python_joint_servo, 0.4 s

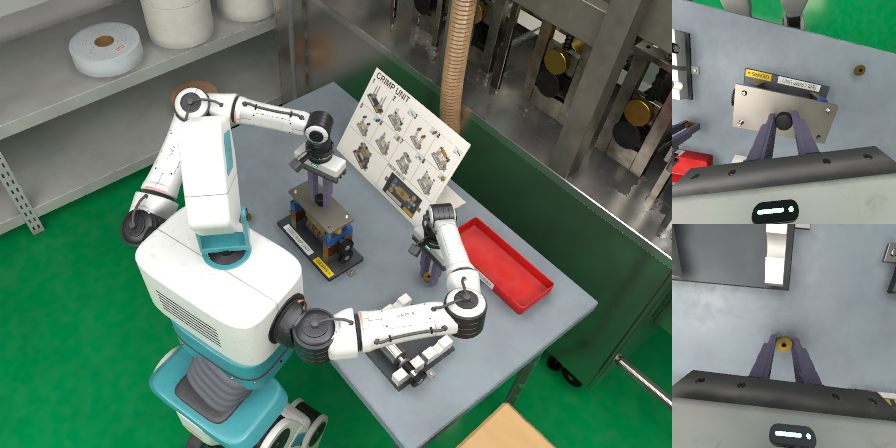R joints 93 49 -100 90 -88 82 -118, 506 -286 19, 0 0 -100, 37 93 -1, 29. L joints 120 15 -107 88 119 -84 69, 452 38 181, 0 0 -100, -4 100 0, 29. Torso joints 338. Base. Camera -440 -624 1422, 53 36 -77, 57 -82 0
right.servo_j([1.620, 0.858, -1.748, 1.570, -1.541, 1.436, -2.055])
right.gripper.move(0.029)
left.servo_j([2.096, 0.269, -1.860, 1.530, 2.083, -1.473, 1.200])
left.gripper.move(0.029)
torso.move(0.338)
base.move(0.000, 0.000, 0.000)

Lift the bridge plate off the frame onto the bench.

right.servo_j([1.609, 0.855, -1.752, 1.568, -1.547, 1.424, -2.057])
right.gripper.move(0.046)
left.servo_j([2.142, 0.262, -1.831, 1.479, 2.125, -1.537, 1.174])
left.gripper.move(0.000)
